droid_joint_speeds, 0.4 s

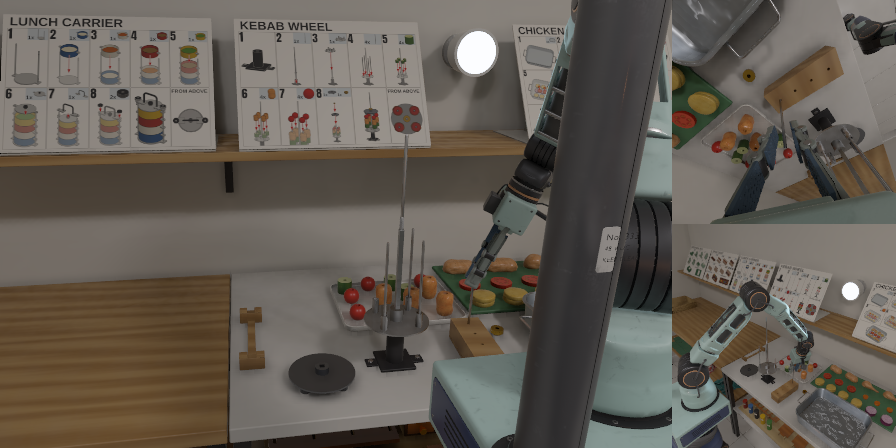R joints 25 39 3 102 31 43 -111, 534 -94 156, 15 35 -93, -91 41 1, 24. Torso joints 422. Base. Camera -401 375 603, 93 -18 -32, -19 -98 1

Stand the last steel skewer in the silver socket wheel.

[-0.02, 0.05, -0.02, 0.00, 0.05, -0.04, -0.05, 0.83, -0.002, 0.000, 0.000, 0.000]
